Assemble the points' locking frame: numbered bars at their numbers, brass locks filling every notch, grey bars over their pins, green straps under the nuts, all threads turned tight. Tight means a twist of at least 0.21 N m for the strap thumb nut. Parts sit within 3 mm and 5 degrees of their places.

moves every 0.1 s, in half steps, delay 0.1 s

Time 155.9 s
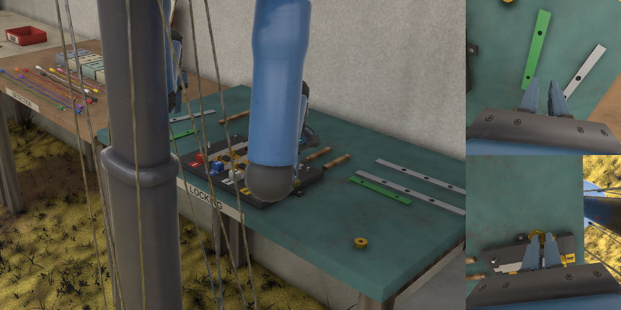C527 R536675565501600499432500427011e520631488 L454675678500600500426500567021e452635601

R459500552500406500500
R459500549500406500500
R460498548500404503500
R464498543500404503500
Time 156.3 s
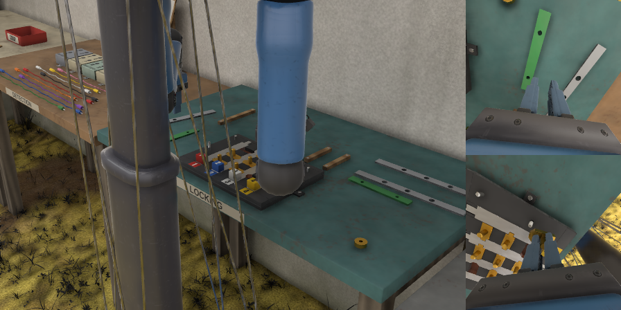C527 R526676577501600500499500400011e525634499 L454675678500600500426500567021e452635601

R468498538500406500500
R472498532500404500500
R476500527500406500500
R483502522502418501500 L500498500
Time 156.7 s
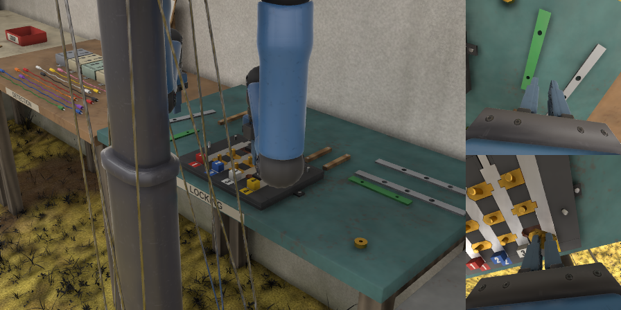C527 R519675585501600500567499426011e525635508 L454675679500600500426500567021e452635601

R488506516502434501500
R493520509500458500500
R498534503500478500500
R500532500
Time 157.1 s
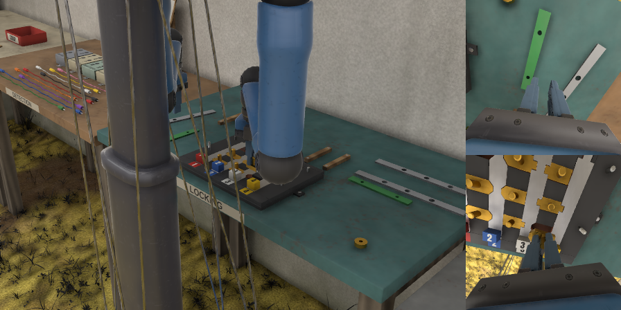C527 R516678589501600500594499467011e525635511 L454675679500600500426500567021e452635601

R500524497
R498512499500500500500
hold
hold
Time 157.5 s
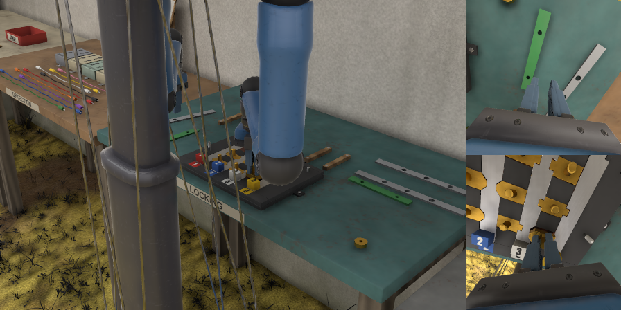C527 R516684589500600500596500471011e525635510 L454675679500600500426500567021e452635601

hold
R502500501
R502502501
R502504501
R500506500501500498500
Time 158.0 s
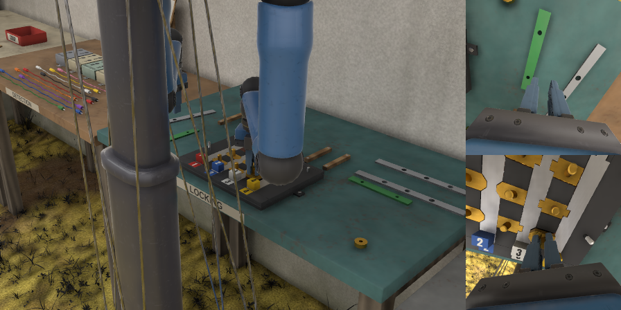C527 R516684589500600500596500471011e525635511 L454675679500600500426500567021e452635601

R500506500
R500506500
R500504500
hold
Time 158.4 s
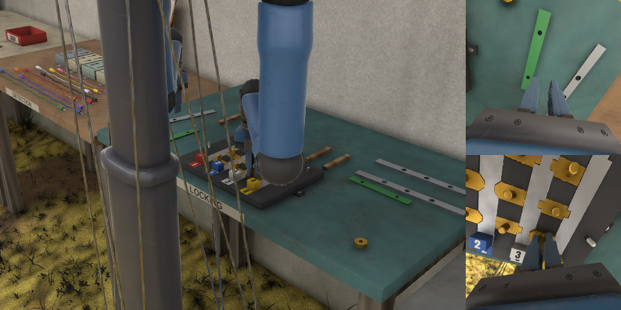C527 R516686589501600501596499471011e525635510 L454675679500600500426500567021e452635601

hold
R500504500
R500510500500500500510
R500508500
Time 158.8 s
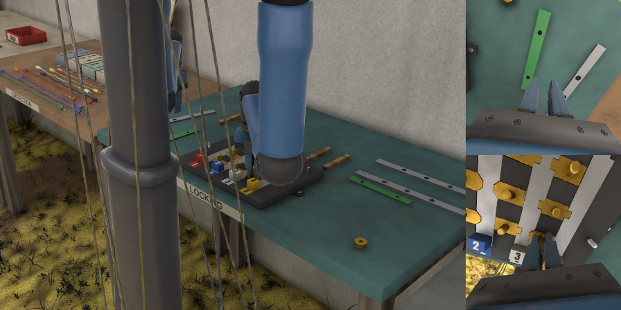C527 R516687589501600501596499471011e525635510 L454675679500600500426500567021e452635601

R500504500
hold
hold
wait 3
R500486500 L510510500500500500507
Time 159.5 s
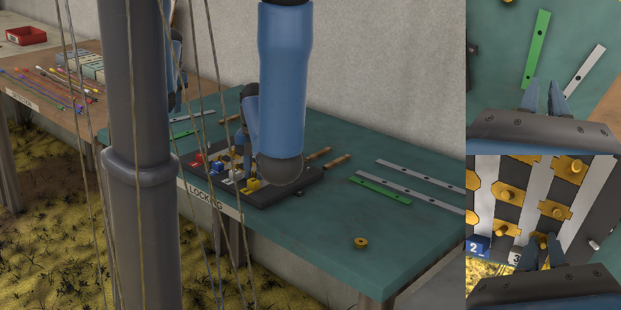C527 R516688589501600501596499471021e525635510 L454675679500600500426500567021e452635601

R503470500 L525518504
R512452501500504500500 L545514507
R523442503500510500500 L565506511
R545454505499518502500 L587502515
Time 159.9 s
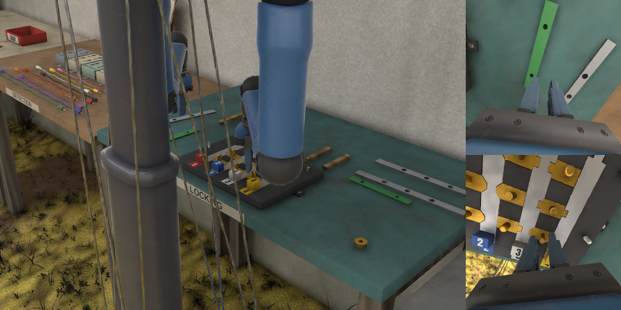C527 R517681590501600501595499470021e525635511 L459678679500600500426500567021e452635602

R570474504499526502500 L605500519
R597490500500536500500 L612500519
R619498491498546499500 L613500518
R625500476498552499500 L613498518
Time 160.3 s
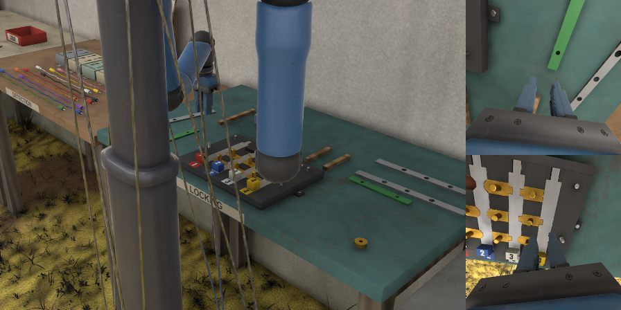C527 R532674590500600501587500451021e525635513 L481678683500600500426500567028e457634609

R626500462500556500500 L614498521
R623500447501558498500 L614498521
R615500438500558497500 L610498518500502500500
R604500432498556499500 L612500519
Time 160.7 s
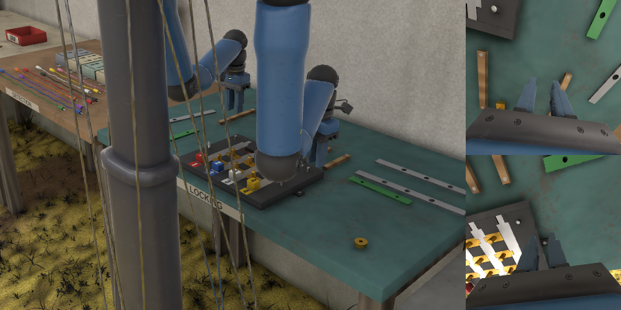C527 R560674583499600501560501420021e525635513 L506678688500600500426500567028e467630619

R594500429498550499500 L612500519
R577502438498540499500 L606498517
R560502450498530499500 L596500517
R542500469498520499500 L576512514
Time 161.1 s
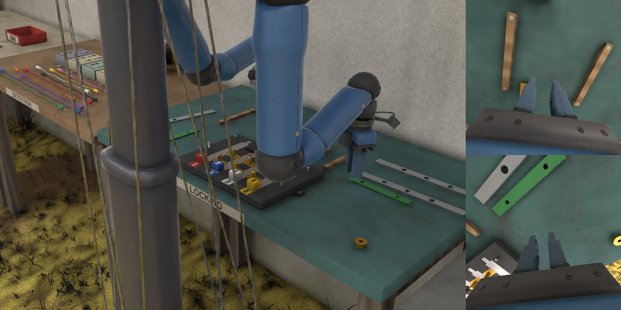C527 R580674568499600501526501403021e525635514 L531678692499600500426500568028e481621630

R527500485498512499500 L554522509
R514498496498506499500 L529524505
R504498498 L510520503
L502512501
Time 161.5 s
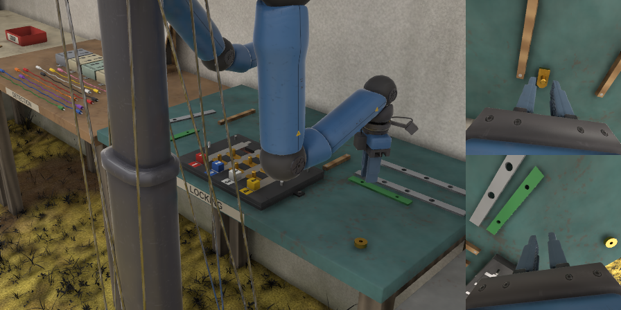C527 R587674564499600500515500401021e527635515 L544682694499600500426500568028e491614636

hold
hold
hold
L497518500
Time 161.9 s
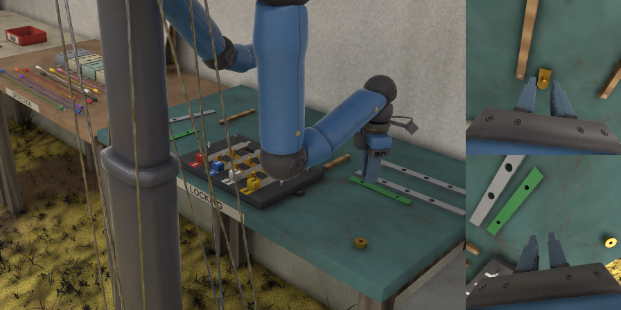C527 R587674564500600500515500401021e527635515 L544684694500600500426500568028e491613636

L497534500
L498530499
L500518500500500500472
L500510500
